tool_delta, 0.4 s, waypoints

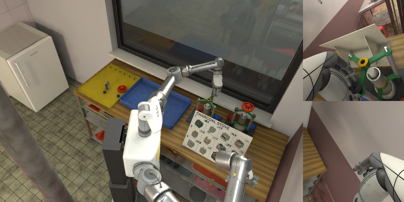R 419 1153 530, 0 100 0, 100 0 -8, 104, tips 9 -10 133, 25 112 135, 6 113 135, -11 113 131. L 470 1369 1333, 0 100 0, -5 0 100, 25, tips 15 -29 134, 25 -72 135, 7 -70 134, -11 -43 68. Base. Camera 2407, -1 74 67, 100 1 0

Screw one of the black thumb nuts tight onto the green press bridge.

R500499499500500500500t500500500m500500500r500500500 L501502500499500409501t500498499i500499500m500498500r500500500 B500500499
